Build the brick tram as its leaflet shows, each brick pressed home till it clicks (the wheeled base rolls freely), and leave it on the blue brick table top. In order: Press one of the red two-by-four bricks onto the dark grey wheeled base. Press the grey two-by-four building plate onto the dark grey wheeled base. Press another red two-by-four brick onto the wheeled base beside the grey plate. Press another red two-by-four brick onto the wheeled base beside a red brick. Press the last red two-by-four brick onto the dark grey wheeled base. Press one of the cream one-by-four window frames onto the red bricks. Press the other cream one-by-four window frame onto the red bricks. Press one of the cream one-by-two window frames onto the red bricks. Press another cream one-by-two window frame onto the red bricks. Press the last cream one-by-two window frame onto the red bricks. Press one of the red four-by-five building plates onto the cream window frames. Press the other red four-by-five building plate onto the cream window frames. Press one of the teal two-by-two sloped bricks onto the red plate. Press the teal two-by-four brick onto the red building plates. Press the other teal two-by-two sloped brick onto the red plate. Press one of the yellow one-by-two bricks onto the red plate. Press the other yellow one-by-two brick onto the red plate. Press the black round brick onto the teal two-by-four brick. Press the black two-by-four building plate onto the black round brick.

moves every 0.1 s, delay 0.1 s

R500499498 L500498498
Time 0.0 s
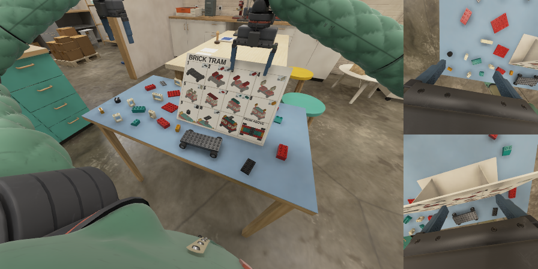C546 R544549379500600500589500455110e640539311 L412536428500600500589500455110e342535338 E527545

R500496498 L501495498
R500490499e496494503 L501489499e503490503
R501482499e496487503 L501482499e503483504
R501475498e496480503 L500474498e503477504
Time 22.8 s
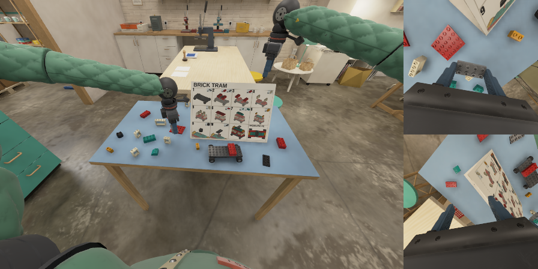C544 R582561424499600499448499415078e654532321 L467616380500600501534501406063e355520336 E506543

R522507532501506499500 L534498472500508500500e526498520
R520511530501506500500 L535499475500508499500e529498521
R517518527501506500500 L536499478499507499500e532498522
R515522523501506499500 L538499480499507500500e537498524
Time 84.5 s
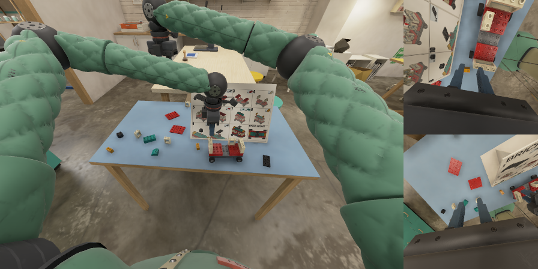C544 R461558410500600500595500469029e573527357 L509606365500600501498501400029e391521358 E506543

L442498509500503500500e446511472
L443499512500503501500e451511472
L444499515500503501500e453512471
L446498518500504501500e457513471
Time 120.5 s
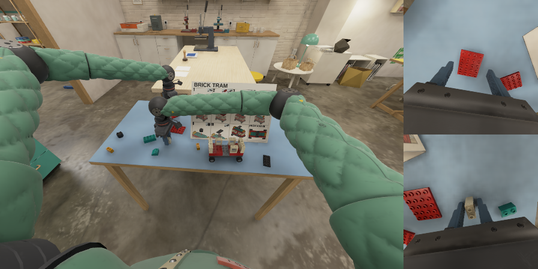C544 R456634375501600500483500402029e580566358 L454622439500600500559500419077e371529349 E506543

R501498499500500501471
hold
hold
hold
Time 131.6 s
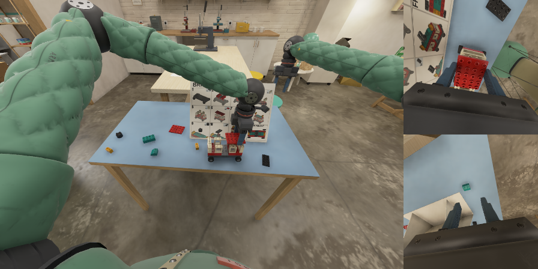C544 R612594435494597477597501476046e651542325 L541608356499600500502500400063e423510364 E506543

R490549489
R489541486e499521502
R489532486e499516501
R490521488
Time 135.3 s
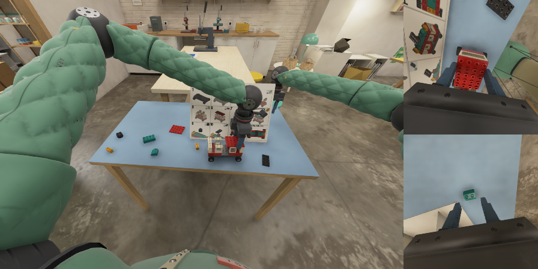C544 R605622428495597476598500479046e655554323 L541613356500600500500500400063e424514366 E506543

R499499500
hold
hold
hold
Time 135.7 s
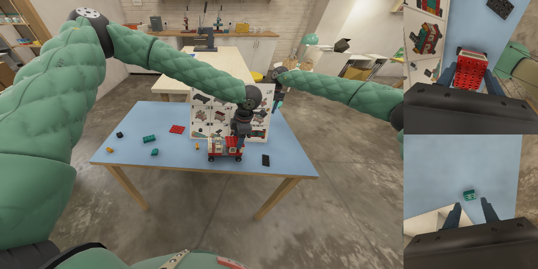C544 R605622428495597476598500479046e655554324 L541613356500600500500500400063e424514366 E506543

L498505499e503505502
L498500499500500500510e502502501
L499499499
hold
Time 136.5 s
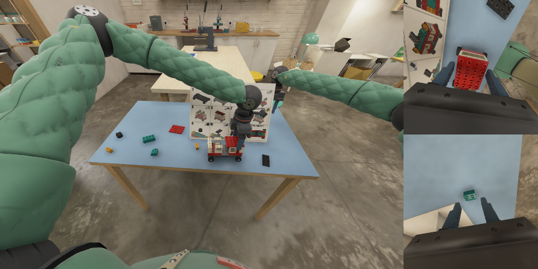C544 R605622427495597476598500479046e655554322 L541613355500600500500500400073e423513365 E506543

L489482501
L479483503500501500500
L464486507500502500500e465499493
L453490509500503500500e454501490
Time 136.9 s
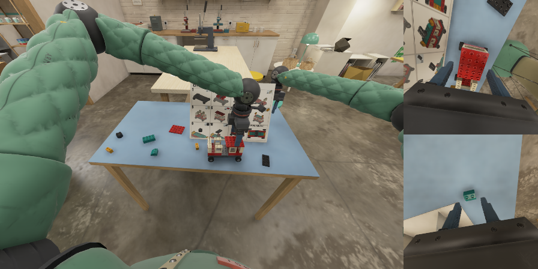C544 R605622427494597476598500479046e654554323 L536607356500600500500500400078e417510363 E506543

L445493511500503500500e447505487
L441497512500504500500e444509485
L440499512500504500500e443510482
L440499512500504500500e443511479
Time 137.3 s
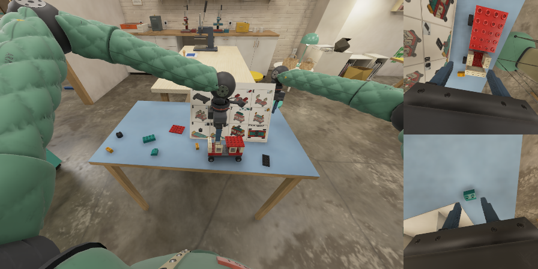C544 R605622427495597476598500479046e655554323 L515604361500600500495500400078e395510357 E506543

L441499512500505500500e446513477
L442498514500505500500e451515476
L446499516500505501500e456514477
L453500518500504501500e465513480
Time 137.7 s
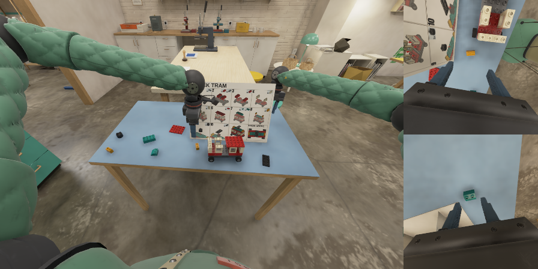C544 R605622427495597476598500479046e655554323 L490604367501600500488500401078e370514346 E506543

L460499521500504500500e472512483
L465499523500503500500e479511487
L471499526500503500500e486510492
L478499527501503501500e494508498
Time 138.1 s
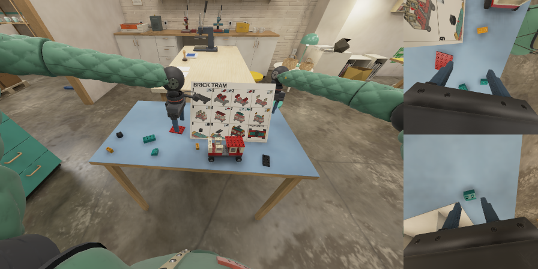C544 R605622427495597476598500479046e655554323 L473604376501600500482500402078e356518336 E506543

L484500530501503501500e501507503
L487501533500502500500e506507507
L490505533500502500500e508508510
L492510531501502500500e510509512
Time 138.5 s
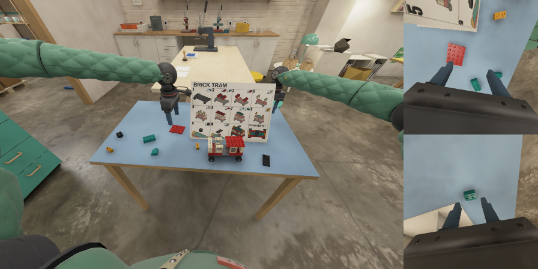C544 R605622427495597476598500479046e655554323 L465605389500600500478500402078e354520335 E506543

L493517526501502500500
L495523520
L497527512
L498528507e510515512
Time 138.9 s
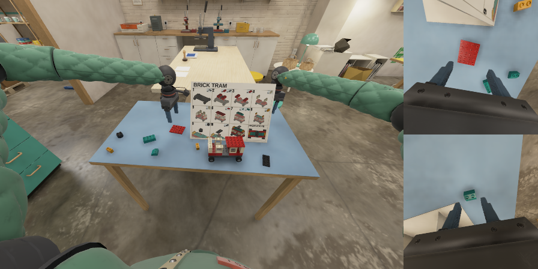C544 R605622427495597476598500479046e656554323 L462612401500600500476500403078e356524338 E506543

L499521503e508510509
L499513500
L500505499
L500500499500501500500
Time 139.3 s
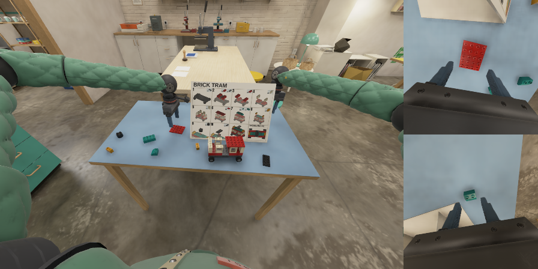C544 R605622427495597476598500479046e656554322 L462622403500600500476500403078e357528340 E506543

hold
hold
hold
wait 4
L500506499
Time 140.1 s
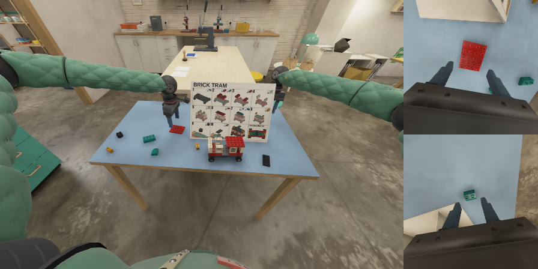C544 R605622427495597476598500479046e656554322 L462622403500600500475500403078e357528340 E506543

L500515499
L500524499
L500527499500499500500e509514510
L500522499
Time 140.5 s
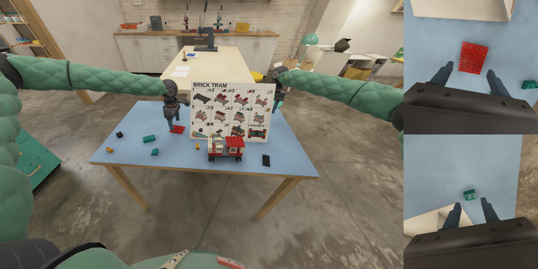C544 R605622427495597476598500479046e655554323 L462628403500600500475500403078e358531342 E506543

L500513499501500500500
hold
hold
hold
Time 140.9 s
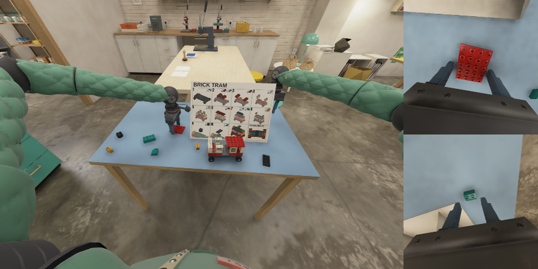C544 R605622427495597476598500479046e656554322 L462635403500600500475500403078e359534343 E506543

L500499499500500500475
hold
hold
hold
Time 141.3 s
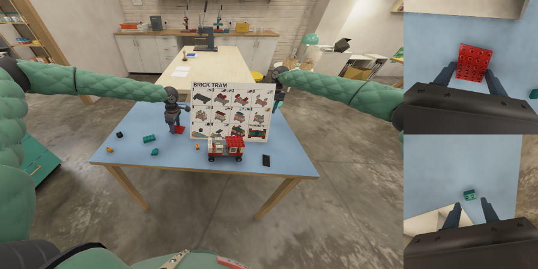C544 R605622427495597476598500479046e656554322 L462635403500600500475500403063e359534343 E506543

hold
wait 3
L499490499
L499479499
L500464497e501487498
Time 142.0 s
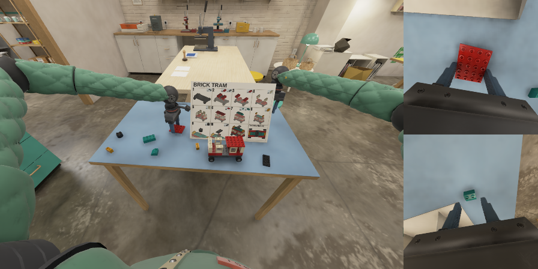C544 R605622427495597476598500479046e656554322 L462633403500600500475501403063e359533342 E506543

L501456494e501483497
L502453491500499500500e500483496
L503459487499498500500e501486497
L504467483499497500500
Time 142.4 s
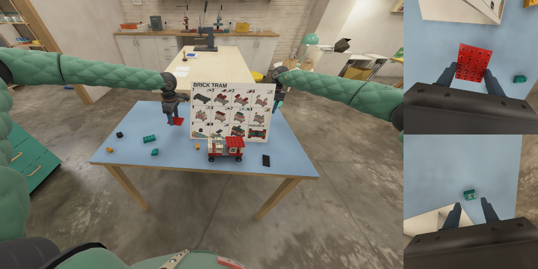C544 R605622427495597476598500479046e656554322 L462616400500600501476501403063e356526339 E506543

L505474478500497500500
L506480473500497500500
L509486467500497500500
L514493461499496500500e504494502
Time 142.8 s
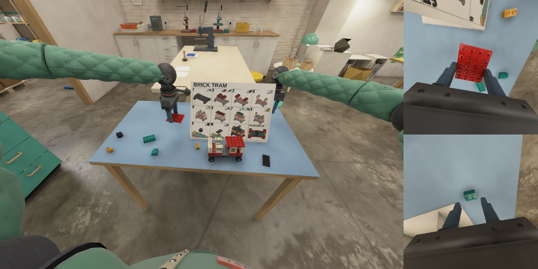C544 R605622427495597476598500479046e656554323 L465606391500600500481501402063e354521336 E506543

L518497458499496500500e510494506
L526498459500495500500e515494511
L533499463500495500500e524495518
L542499467499495500500e535493525
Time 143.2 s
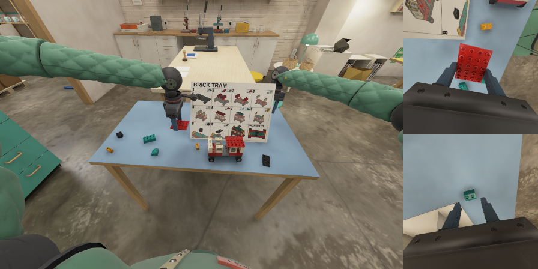C544 R605622427495597476598500479046e656554323 L474605374500600501488501401063e356518336 E506543

L548499471499494500500e543492529
L553499474500494500500e550493531
L556499476500495500500e555495532
L554500479500496499500e555495528
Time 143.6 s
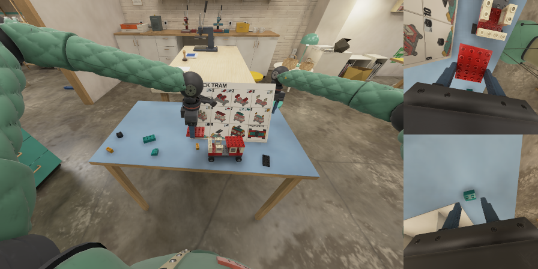C544 R605622427495597476598500479046e655554323 L494605363499600500496500400063e372513346 E506543

L549501482500496499500
L537503487
L525505491500499499500
L512507495500499499500
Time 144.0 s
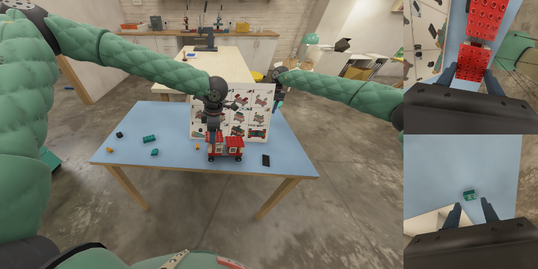C544 R605622427494597476598500479046e655554323 L513606356500600500500500400063e392510356 E506543

L504508497
L499505498
L499501499
hold
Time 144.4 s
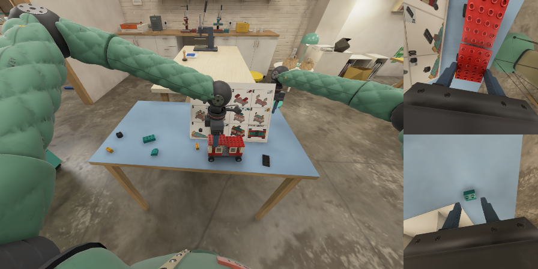C544 R605622427495597476598500479046e655554323 L515609355500600500501500400063e396512358 E506543

hold
hold
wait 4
L498499499
hold
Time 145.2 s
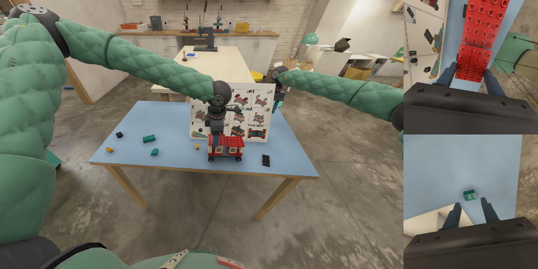C544 R605622427495597476598500479046e655554323 L515609355500600500501500400063e396512358 E506543

hold
hold
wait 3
L500501499
L501503498
